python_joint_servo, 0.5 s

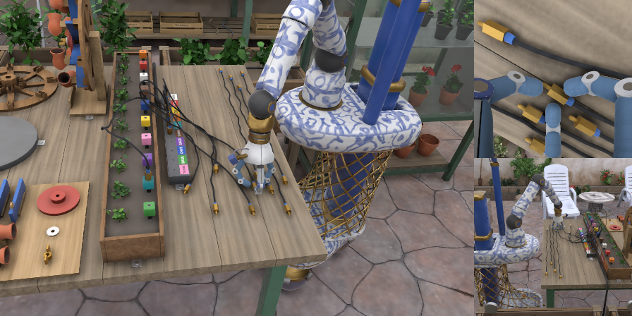R joints -40 36 4 106 14 28 125, 398 369 8, 2 24 -97, -7 -97 -24, 27, tips 0 -21 133, 19 11 133, -18 11 133. Torso joints 492. Base. Camera 705 1171 805, -23 -74 -63, -97 22 9
arm.servo_j([-0.692, 0.624, 0.073, 1.857, 0.252, 0.495, 2.179])
arm.gripper.move(0.027)
arm.move_thumb(0.000, -0.021, 0.133)
arm.move_index(0.019, 0.011, 0.133)
arm.move_middle(-0.018, 0.011, 0.133)
torso.move(0.492)
base.move(0.000, 0.000, 0.000)

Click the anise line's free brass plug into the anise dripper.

arm.servo_j([-0.695, 0.627, 0.072, 1.862, 0.251, 0.485, 2.178])
arm.gripper.move(0.026)
arm.move_thumb(0.000, -0.022, 0.133)
arm.move_index(0.019, 0.010, 0.132)
arm.move_middle(-0.018, 0.010, 0.133)
